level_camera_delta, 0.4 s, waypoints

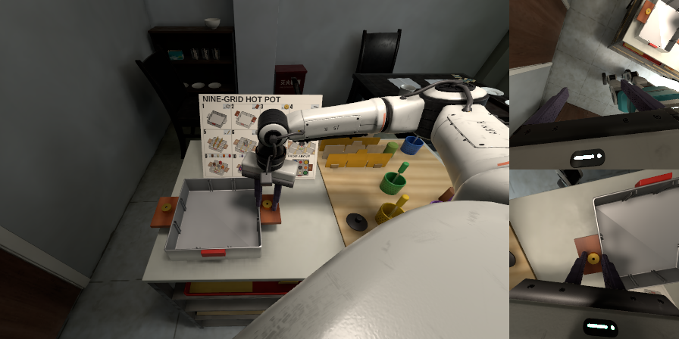R 36 491 354, 0 100 0, -95 0 31, 36. L -396 77 -73, 0 100 0, 82 0 57, 128. Base. Head -34 45. Camera 573, 0 70 71, 100 0 0

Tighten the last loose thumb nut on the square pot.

R500500500500399499500 L500500500 E501500
